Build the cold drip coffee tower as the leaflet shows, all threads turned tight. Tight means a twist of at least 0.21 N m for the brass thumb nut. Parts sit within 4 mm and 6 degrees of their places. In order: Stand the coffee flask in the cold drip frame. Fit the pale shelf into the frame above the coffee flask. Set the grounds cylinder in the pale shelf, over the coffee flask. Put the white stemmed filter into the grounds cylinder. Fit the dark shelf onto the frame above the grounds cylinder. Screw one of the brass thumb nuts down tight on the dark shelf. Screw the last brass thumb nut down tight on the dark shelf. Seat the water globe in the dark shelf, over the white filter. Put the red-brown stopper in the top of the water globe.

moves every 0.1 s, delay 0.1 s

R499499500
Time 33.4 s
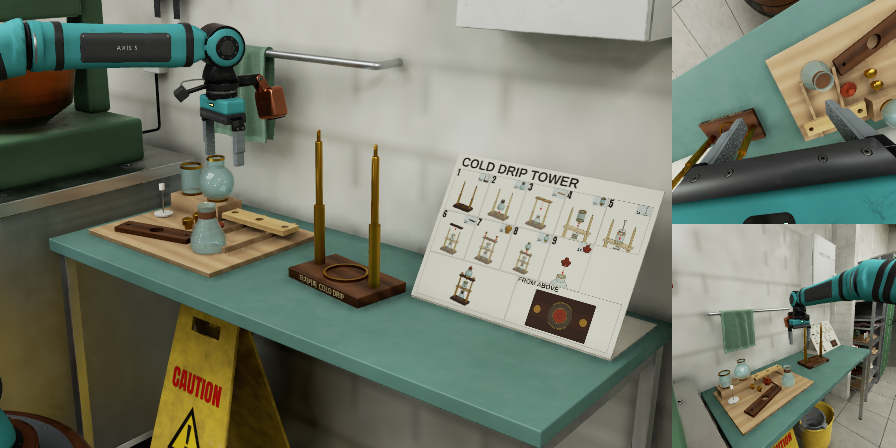C518 R444613700500600500441500580110

R497501502501500499500
R494506505502500497500
R488516511504501494500
R481527519506502491460
R475538527509503487460
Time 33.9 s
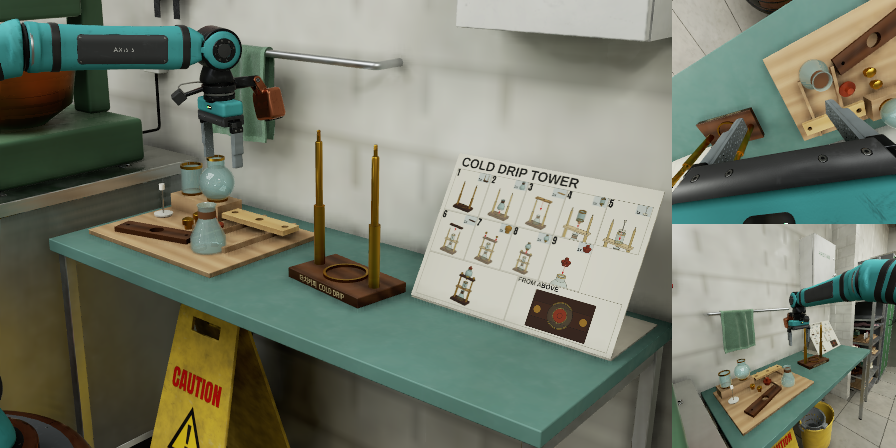C518 R443615702503600502441500580110

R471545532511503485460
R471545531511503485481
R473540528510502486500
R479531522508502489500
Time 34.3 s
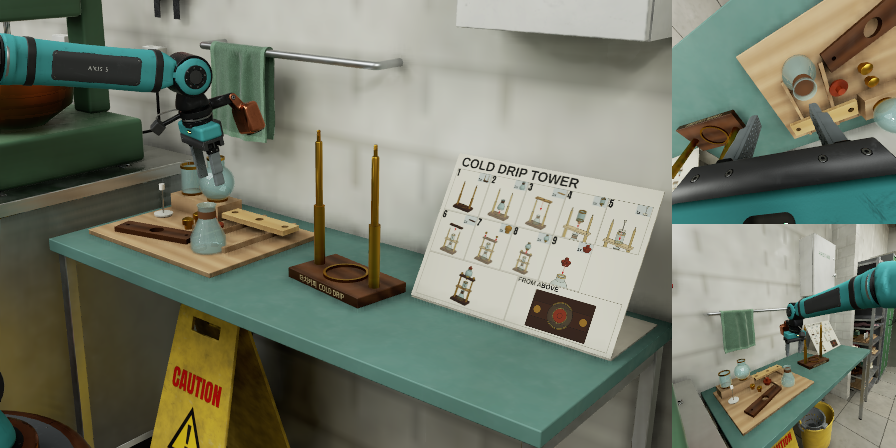C518 R434629711518598512443500582068

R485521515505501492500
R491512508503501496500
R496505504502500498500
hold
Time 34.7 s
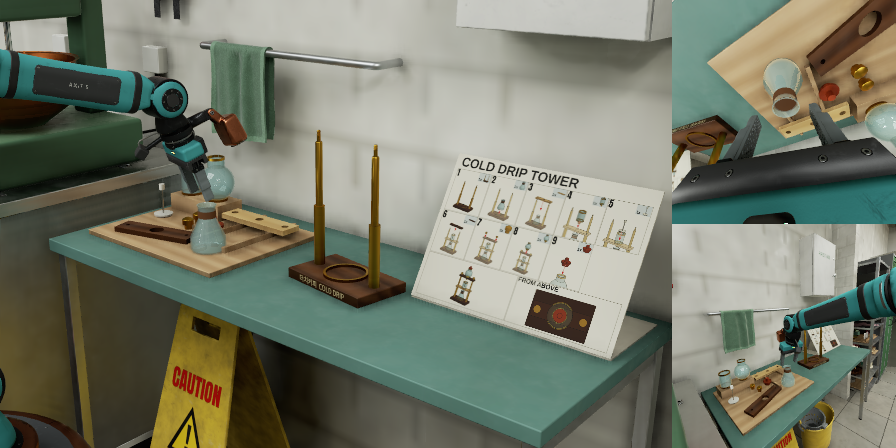C518 R429638717528594518445501583068

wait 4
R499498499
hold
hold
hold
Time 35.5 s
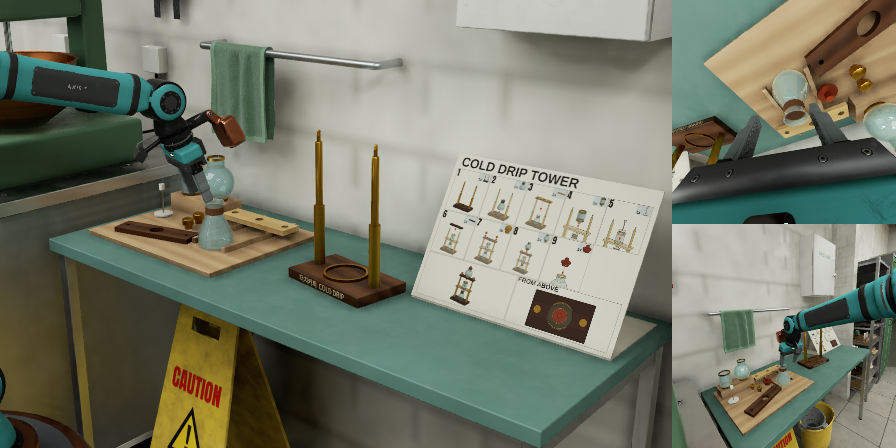C518 R428638718528594519445500583068

R501499504
R504500509
R509505517
R514513522
R514521520
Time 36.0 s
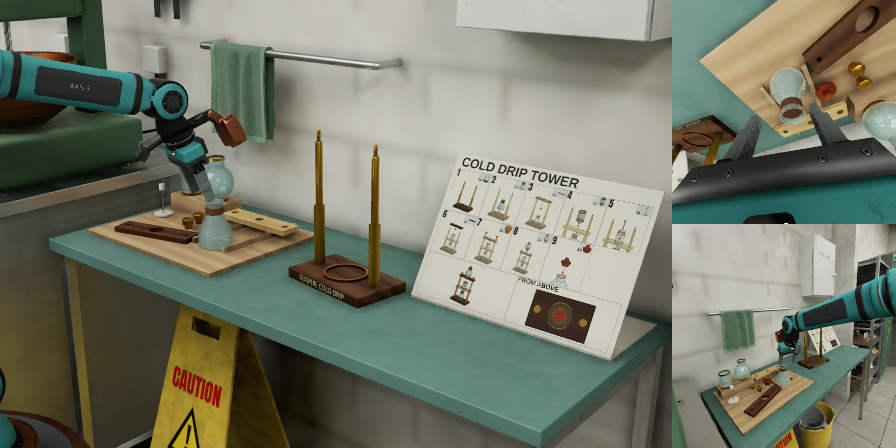C518 R430638720528594519445500583068

R513526514
R508523507
R505517503
R502509501
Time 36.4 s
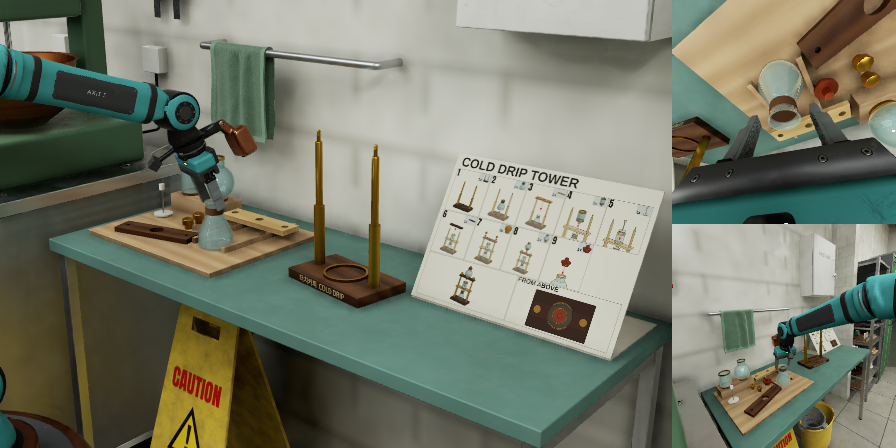C518 R434646726528594519445500583068

hold
R500500500
R500499500500501500460
R500499500499501500460
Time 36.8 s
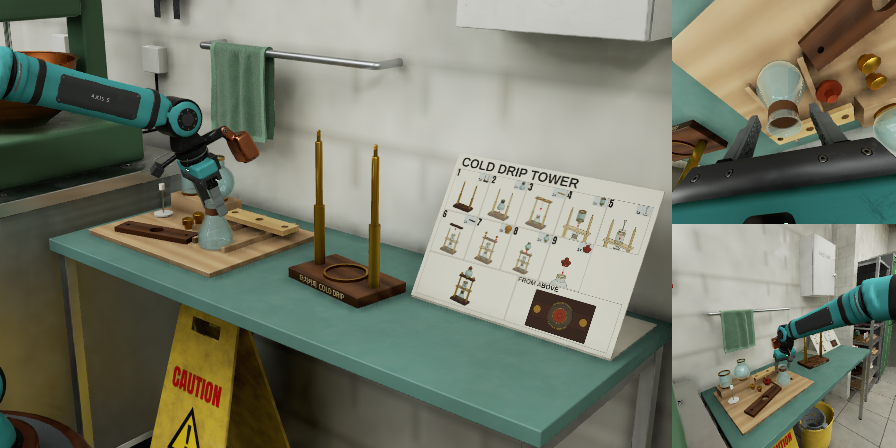C518 R435649726528594519445500583068

R499499499499500500460
R499499499500500500461
R499498499
R499493499500500500500
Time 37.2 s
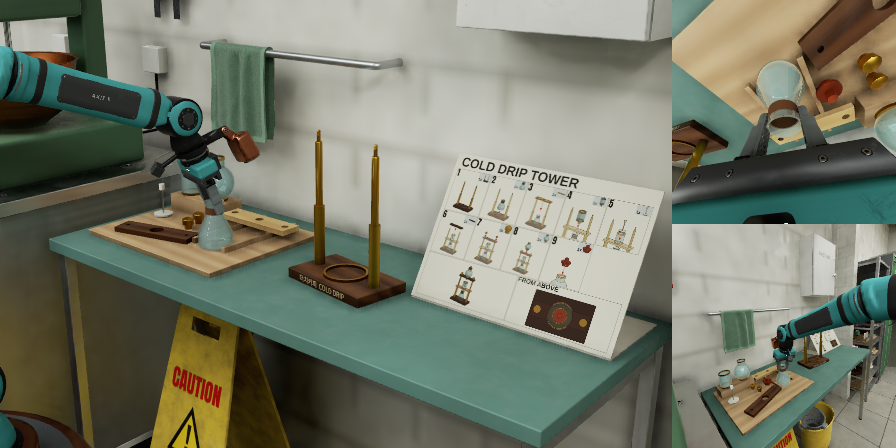C518 R435649726528594518445500584039

R499486499
R499476500
R499470499
R499471499
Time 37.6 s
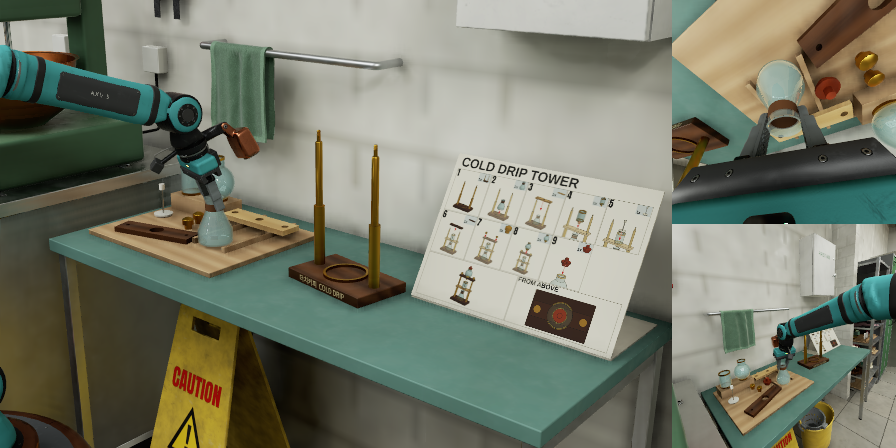C518 R435645726528594518445500584039

R500477499
R500487500
hold
hold
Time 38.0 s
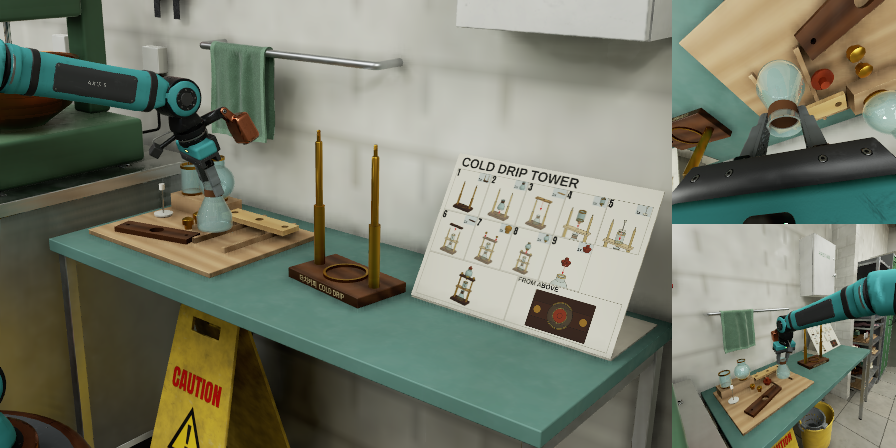C518 R435638726528594518445500584039

hold
R501495494
R505489487500499500500
R512479474
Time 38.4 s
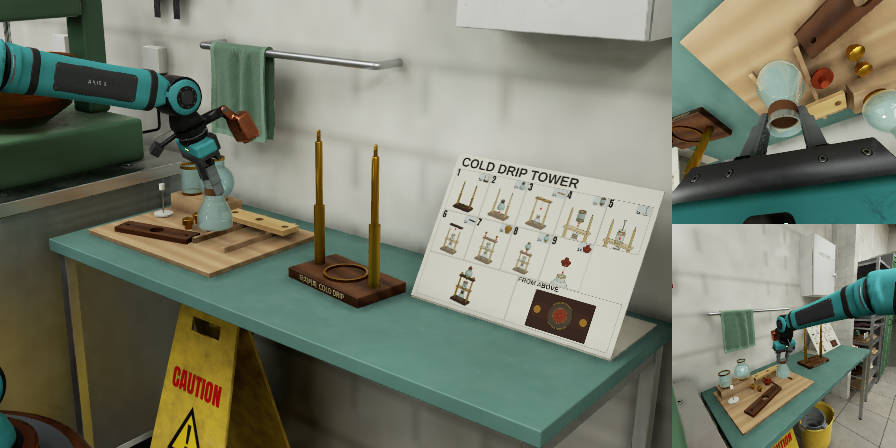C518 R435637726528594518445500584039

R519471463500498500500
R524462451500497499500
R528456443500497499500
R530453439500497499500
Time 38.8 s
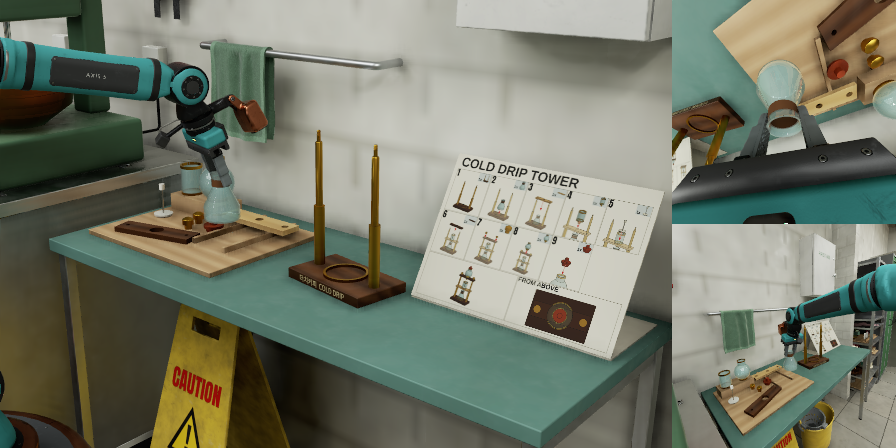C518 R442628714528594519443500582039

R531452438500497500500
R532453438500497500500
R532453438500497500500
R536456438499497500500
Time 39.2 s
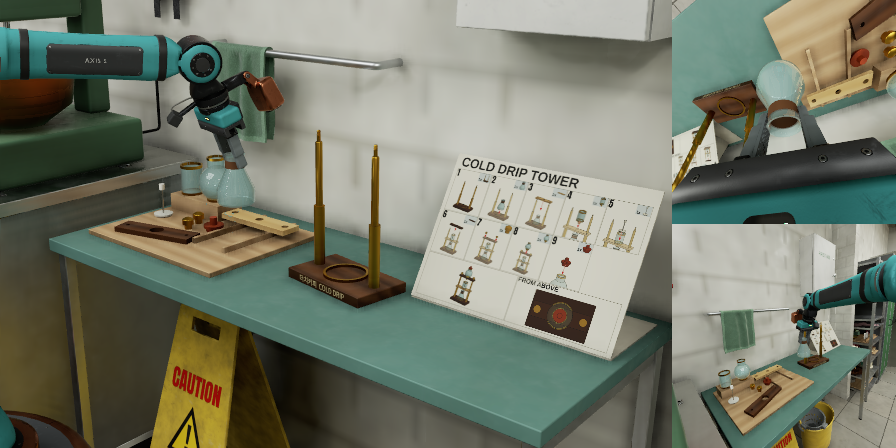C518 R452612693527594521440499580039

R541462439499496499500
R548478445
R554495454500497500500
R558517470500498500500
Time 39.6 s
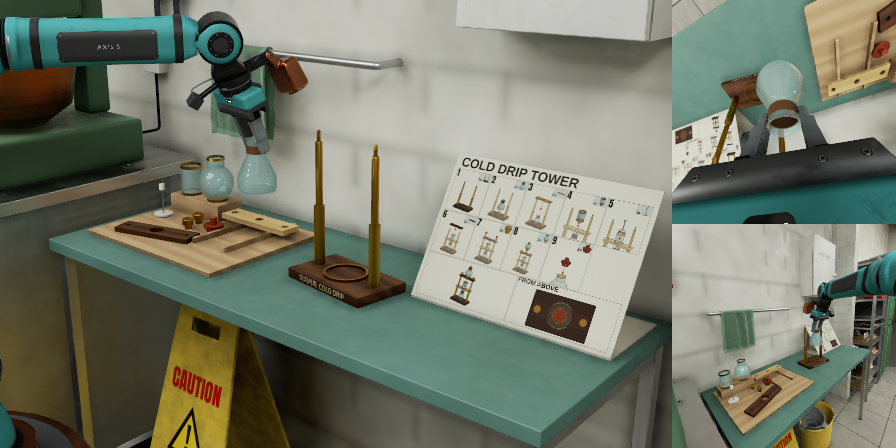C518 R467601674526594522437500578039

R561535484
R559550497
R555558505
R551561511
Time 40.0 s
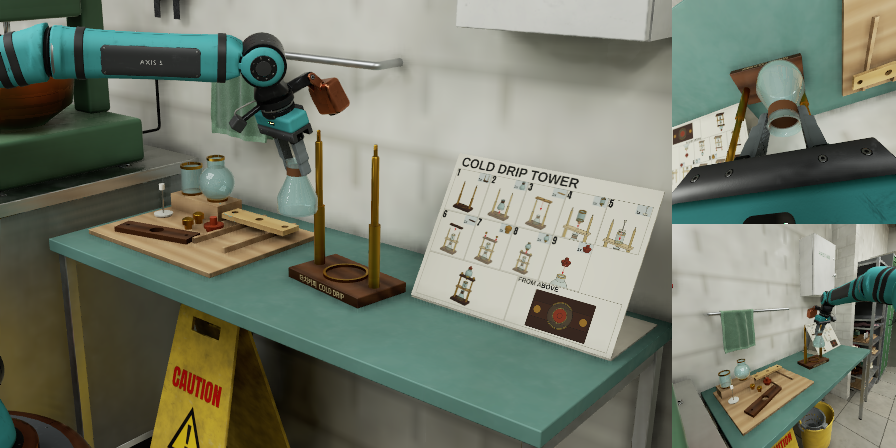C518 R487613669526594522436499576039

R547559513
R541552512
R534543510
R524530507
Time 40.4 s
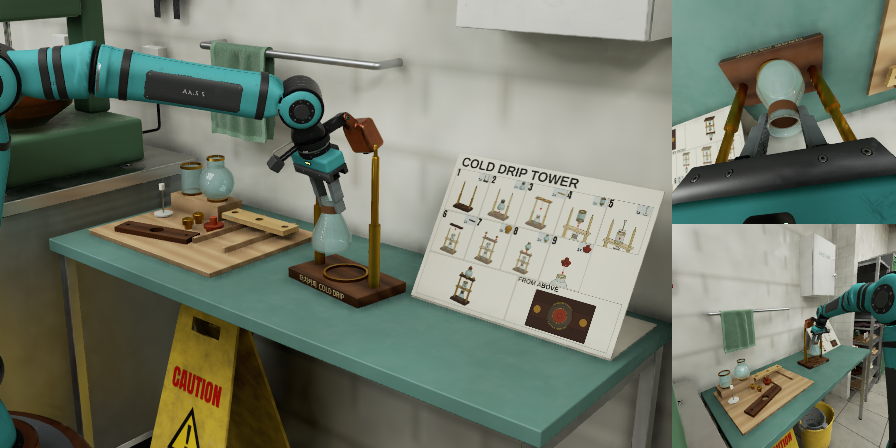C518 R503633673526594522436500577039

R515519505
R507509503
hold
hold
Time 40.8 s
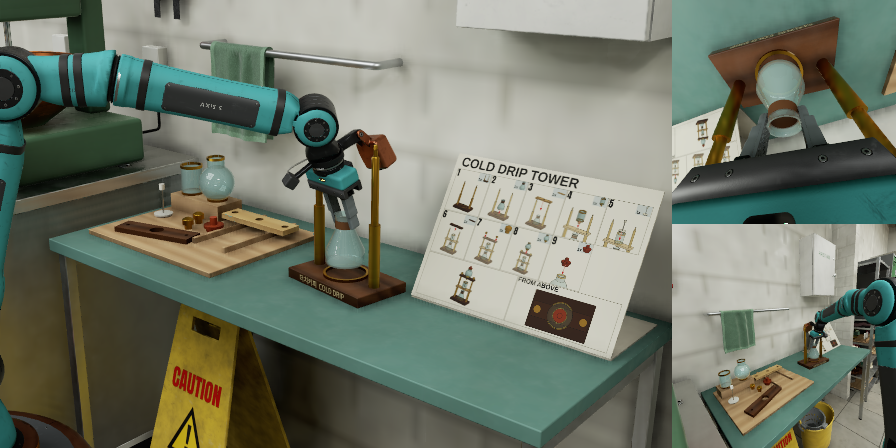C518 R508640674526594522436500577039

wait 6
R499501501
R499505501
R499510501
R499514500
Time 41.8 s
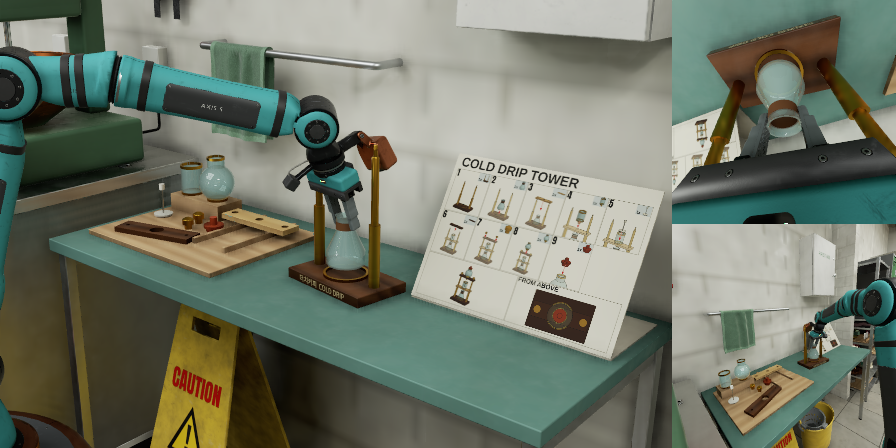C518 R508641675526594522436500577039

R498513500
R498510500
hold
hold
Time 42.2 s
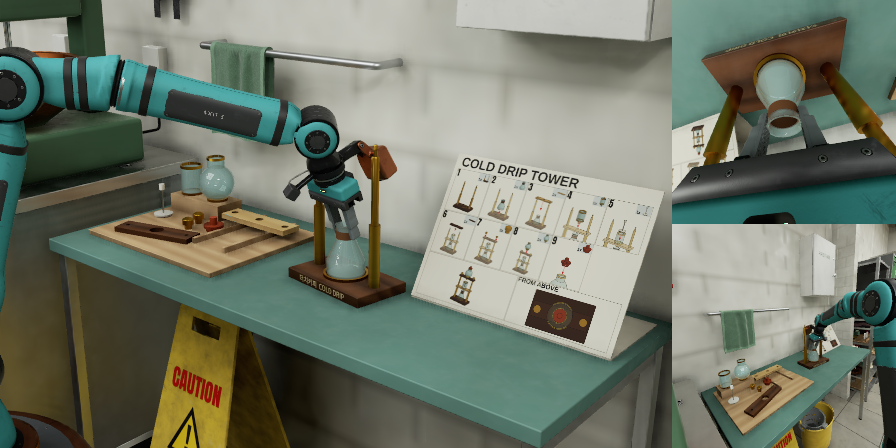C518 R508646675526594522436500577039

hold
hold
R499499500500500500517
hold
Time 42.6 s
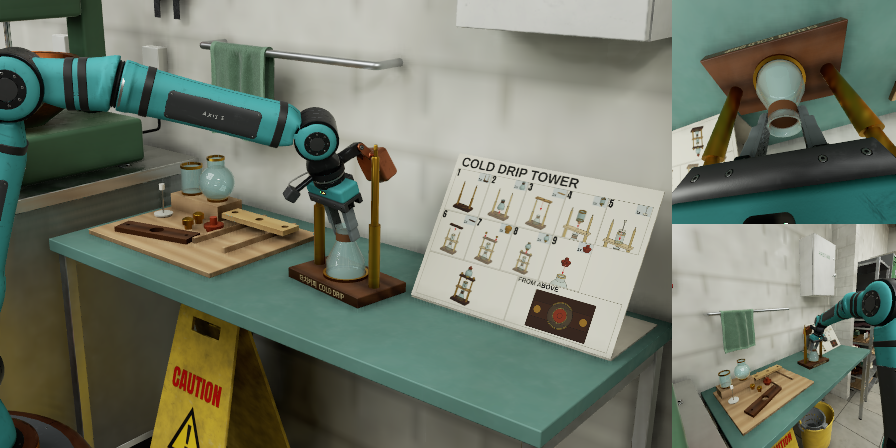C518 R508646675526594522436500577042

hold
hold
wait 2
R499491500
R498482500
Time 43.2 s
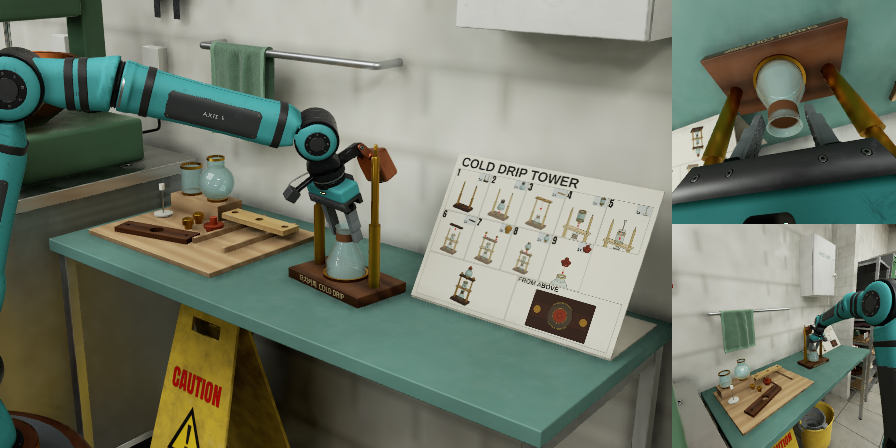C518 R508646675526594522436500577056

R494466499499501500500
R488453497499503501500
R473445493498507503500
R458442488497511504524
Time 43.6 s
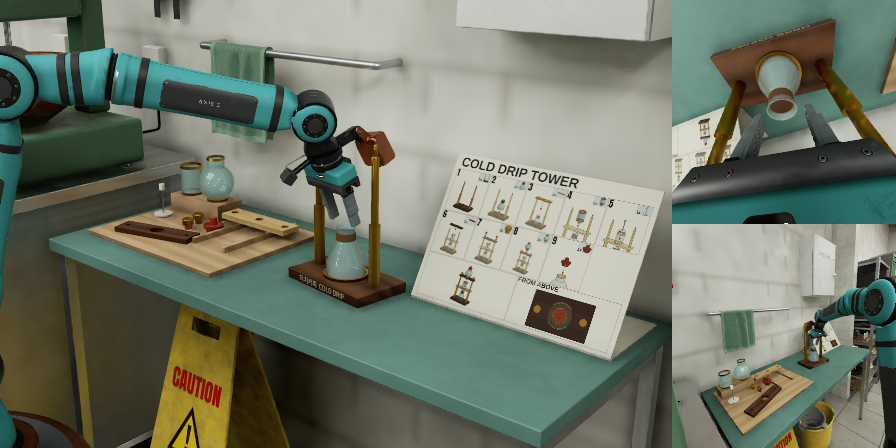C518 R506636674526594521437500578056

R444444485496515506500
R436444484495517507500
R434446489495519509500
R434446497495521510500
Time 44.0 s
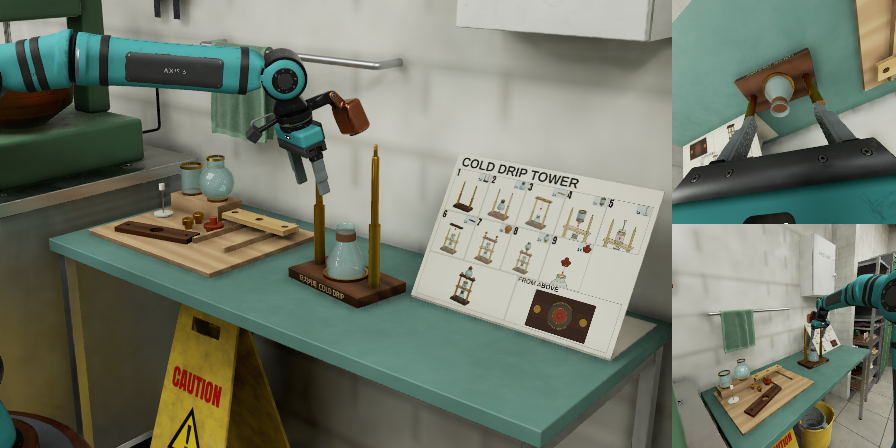C518 R489617669522597513451500587080

R437447513495523511500
R442448529496525512500
R451454548497526513500
R460461562498526513500
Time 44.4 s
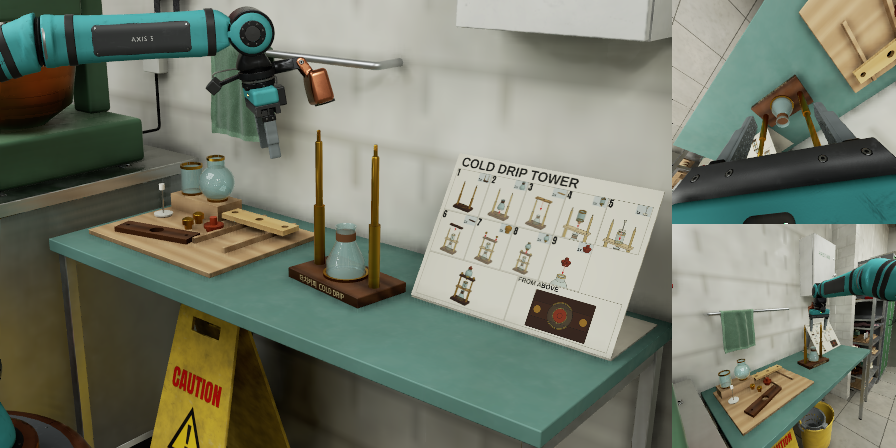C518 R469600673513599503476500597080

R470472573498525513500
R478483579499525513500
R486501580501526514500
R494520578502526514500
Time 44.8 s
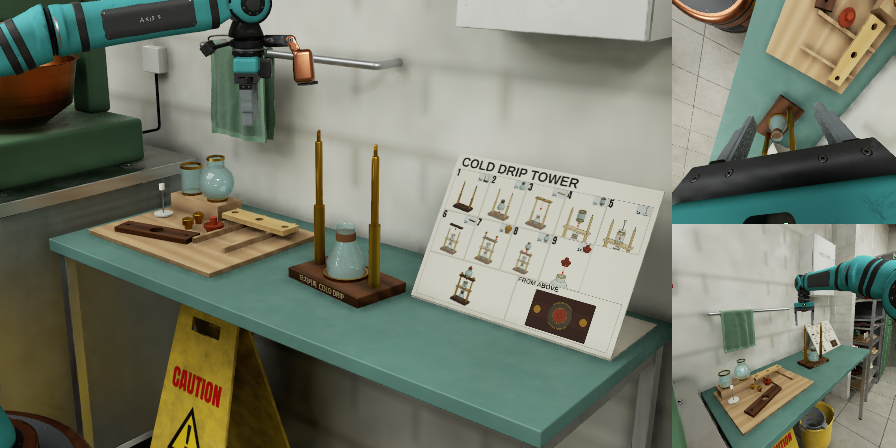C518 R459591696499600500505501600080

R503542568503525513500
R509557558503523512500
R515569546504520510500
R518574537504518509500
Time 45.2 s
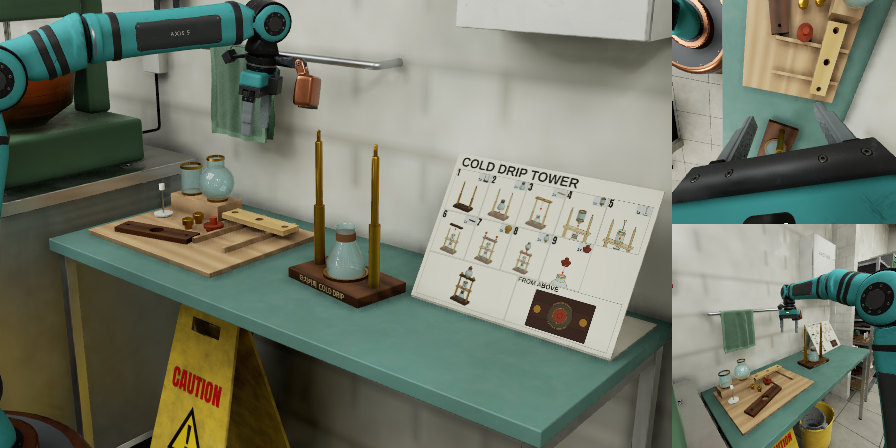C518 R459604718485599504533501594080

R521576531505517508500
R521576529504516507500
R521575527504516506500
R520572526504515506500
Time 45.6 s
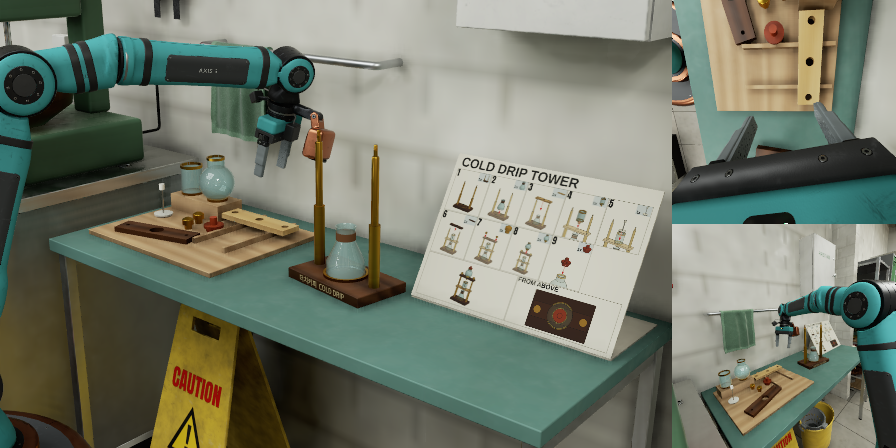C518 R466629729477597512550501586080

R517563523504514505500
R514552519504511504500
R510537514503508502500
R506524509502505501500
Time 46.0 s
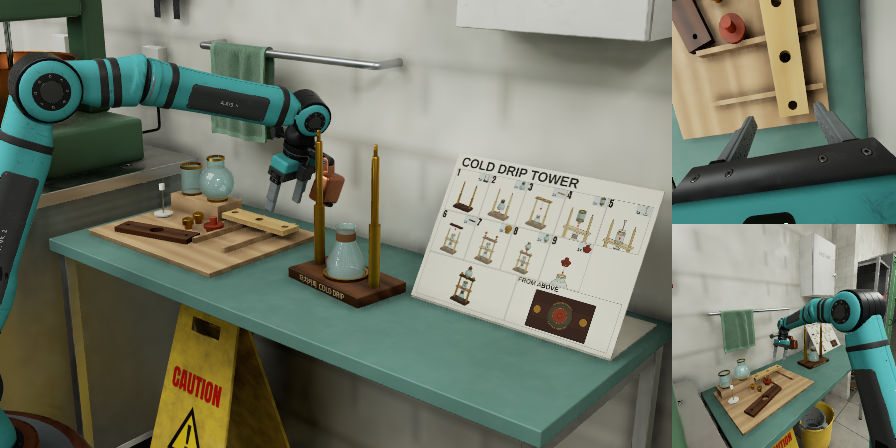C518 R472651737474594520563501578080

R503512505501503501500
hold
R500500500
hold
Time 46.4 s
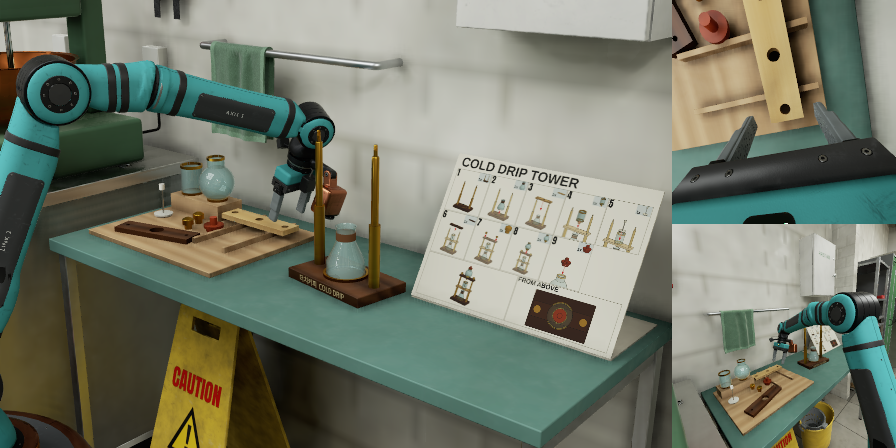C518 R474655738473594522566501576080

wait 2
R499503500
R499508500500500499500
R500516499
R500521499
